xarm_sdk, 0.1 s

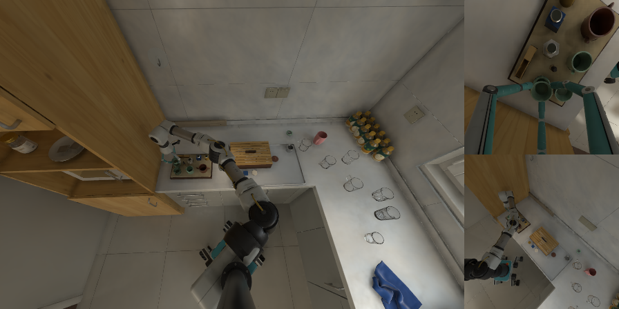R 718 -152 99, 0 0 -100, -71 71 0, 42, tips 0 -28 199, 24 14 199, -24 14 199. Base. Head -46 59. Camera 53 -54 1074, 36 -37 -86, -72 -70 0
arm.set_servo_cartesian([718.4, -152.0, 99.4, 180.0, -0.3, -134.9])
arm.set_gripper_position(206)
arm.move_thumb(0.0, -27.9, 198.6)
arm.move_index(23.6, 13.9, 199.2)
arm.move_middle(-23.6, 13.9, 199.3)
base.move(0.0, 0.0, 0.0)
head.move(-45.8, 58.8)

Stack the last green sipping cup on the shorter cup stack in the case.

arm.set_servo_cartesian([719.4, -151.8, 96.1, 180.2, 0.0, -134.9])
arm.set_gripper_position(134)
arm.move_thumb(0.0, -18.1, 196.1)
arm.move_index(10.4, 6.0, 195.0)
arm.move_middle(-9.1, 5.2, 194.9)
base.move(0.0, -0.1, 0.0)
